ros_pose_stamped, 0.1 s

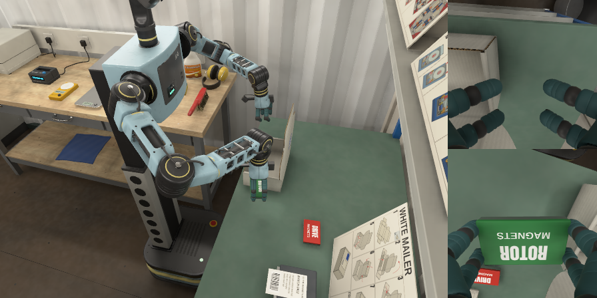R 451 -163 989, 0 0 -100, -22 98 0, 88, tips 19 -51 131, 19 53 131, -19 53 132, -19 -51 131. L 417 238 993, 17 -1 -98, 1 100 0, 36, tips 19 26 111, 19 -26 110, -19 -26 111, -19 26 111. Base. Camera 563 -888 1846, -22 71 -67, 97 25 -6
right_pose: {position: {x: 0.4508, y: -0.1626, z: 0.9891}, orientation: {x: -0.111, y: 0.994, z: 0.002, w: 0.001}}
right_gripper: {position: 0.0877}
right_thumb: {thumb_x: 0.0186, thumb_y: -0.0507, thumb_z: 0.1308}
right_index: {index_x: 0.0186, index_y: 0.0532, index_z: 0.1312}
right_middle: {middle_x: -0.0186, middle_y: 0.0531, middle_z: 0.1316}
right_ring: {ring_x: -0.0186, ring_y: -0.0510, ring_z: 0.1315}
left_pose: {position: {x: 0.4175, y: 0.2381, z: 0.9929}, orientation: {x: 0.005, y: 0.996, z: -0.002, w: 0.087}}
left_gripper: {position: 0.0362}
left_thumb: {thumb_x: 0.0186, thumb_y: 0.0264, thumb_z: 0.1108}
left_index: {index_x: 0.0186, index_y: -0.0260, index_z: 0.1104}
left_middle: {middle_x: -0.0186, middle_y: -0.0262, middle_z: 0.1105}
left_ring: {ring_x: -0.0186, ring_y: 0.0262, ring_z: 0.1108}
base: {forward: 0.0000, left: 0.0000, turn_left: 0.000}

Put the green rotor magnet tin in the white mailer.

right_pose: {position: {x: 0.4471, y: -0.1029, z: 0.9920}, orientation: {x: -0.060, y: 0.998, z: 0.002, w: 0.001}}
right_gripper: {position: 0.0728}
right_thumb: {thumb_x: 0.0186, thumb_y: -0.0203, thumb_z: 0.1289}
right_index: {index_x: 0.0186, index_y: 0.0062, index_z: 0.1250}
right_middle: {middle_x: -0.0186, middle_y: 0.0073, middle_z: 0.1262}
right_ring: {ring_x: -0.0186, ring_y: -0.0057, ring_z: 0.1250}
left_pose: {position: {x: 0.4179, y: 0.2383, z: 0.9927}, orientation: {x: 0.005, y: 0.996, z: -0.002, w: 0.087}}
left_gripper: {position: 0.0365}
left_thumb: {thumb_x: 0.0186, thumb_y: 0.0273, thumb_z: 0.1103}
left_index: {index_x: 0.0186, index_y: -0.0256, index_z: 0.1099}
left_middle: {middle_x: -0.0186, middle_y: -0.0260, middle_z: 0.1101}
left_ring: {ring_x: -0.0186, ring_y: 0.0263, ring_z: 0.1103}
base: {forward: 0.0000, left: 0.0001, turn_left: 0.000}
